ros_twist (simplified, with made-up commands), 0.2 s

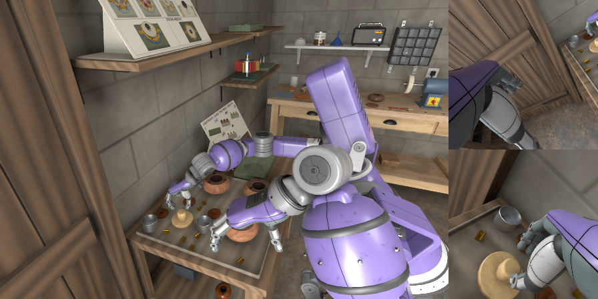R 683 -1 925, 1 0 -100, 100 10 1, 40, tips 15 21 124, 24 75 125, 6 76 125, -10 40 65. L 370 350 1202, 0 0 -100, -100 0 0, 96, tips 15 12 123, 21 -106 124, 4 -106 125, -13 -107 122. Base. Camera 336 680 1592, 20 -85 -49, -98 -22 -2

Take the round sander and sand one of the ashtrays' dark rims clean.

right_twist: {linear: {x: -0.002, y: 0.001, z: -0.086}, angular: {x: 0.00, y: 0.00, z: 0.00}}
right_gripper: {position: 0.049}
right_thumb: {thumb_x: 0.000, thumb_y: 0.000, thumb_z: 0.000}
right_index: {index_x: 0.000, index_y: 0.000, index_z: 0.000}
right_middle: {middle_x: 0.000, middle_y: 0.000, middle_z: 0.000}
right_ring: {ring_x: 0.000, ring_y: 0.000, ring_z: 0.000}
left_twist: {linear: {x: 0.000, y: 0.000, z: 0.000}, angular: {x: 0.00, y: 0.00, z: 0.00}}
left_gripper: {position: 0.096}
left_thumb: {thumb_x: 0.000, thumb_y: 0.000, thumb_z: 0.000}
left_index: {index_x: 0.000, index_y: 0.000, index_z: 0.000}
left_middle: {middle_x: 0.000, middle_y: 0.000, middle_z: 0.000}
left_ring: {ring_x: 0.000, ring_y: 0.000, ring_z: 0.000}
cmd_vel: {linear: {x: 0.000, y: 0.000}, angular: {z: 0.00}}
